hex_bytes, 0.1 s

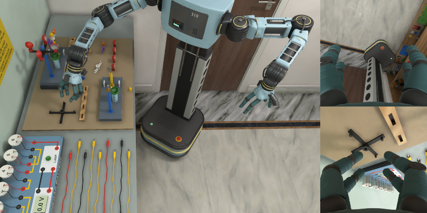R -352 1025 825, -24 88 -42, 86 0 -50, 36, tips 19 -26 131, 19 26 131, -19 26 131, -19 -26 131. L 530 945 765, 0 100 0, -95 0 -33, 112, tips 19 66 131, 19 -66 131, -19 -66 131, -19 66 131. Base. Camera 1139, 7 79 61, 100 -8 0

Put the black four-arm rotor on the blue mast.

7AF7C18A78087CD80BAE0800800800800800800800800800800800800800800800800800800000800800800800800800800800800800800800800800800
